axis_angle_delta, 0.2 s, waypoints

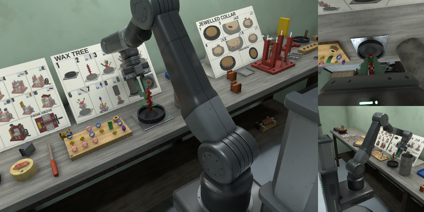R 531 29 95, -50 -1 -87, 3 -100 0, 15. Base. Camera -280 338 584, 76 -35 -54, -47 -88 -10

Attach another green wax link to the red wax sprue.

position: -0.3 0.0 -0.3; rotation: 0.89 0.00 -0.45 1.1; gripper: 0.0
base: 0.0 0.0 0.0
